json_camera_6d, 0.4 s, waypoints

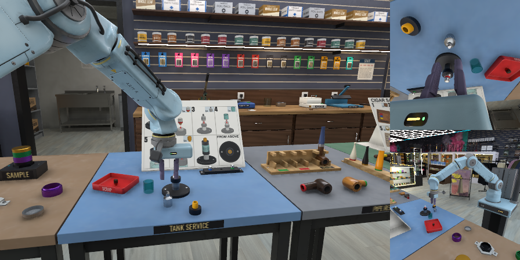R -87 127 665, -1 98 21, -99 2 -14, 27. Camera 348, 1 -98 -20
{"arm": {"position": [-0.087, 0.127, 0.665], "rotation": [0.142, 0.209, -0.968, -0.990, 0.016, -0.142], "gripper": 0.027}}

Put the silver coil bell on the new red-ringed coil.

{"arm": {"position": [-0.093, 0.152, 0.655], "rotation": [0.160, 0.205, -0.965, -0.987, 0.022, -0.159], "gripper": 0.036}}
